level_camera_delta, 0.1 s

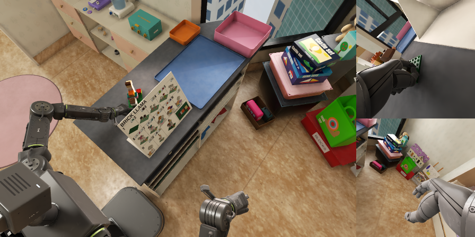R 151 797 62, -1 100 1, 93 0 37, 44, tips 12 11 104, 20 68 105, 5 68 106, -8 34 55, -18 33 50. L -390 1152 620, 5 98 18, -73 16 -66, 0, tips 28 -66 79, 25 -93 102, 4 -34 54, -8 -32 49, -18 -31 46. Base. Camera 1157, -5 89 45, 100 6 0

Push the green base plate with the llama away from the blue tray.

R500500500t500499500i500500500r500500500l501500500 L477502467499506500500t500500500i500503501m500500500r500500501l500500500 B500500500
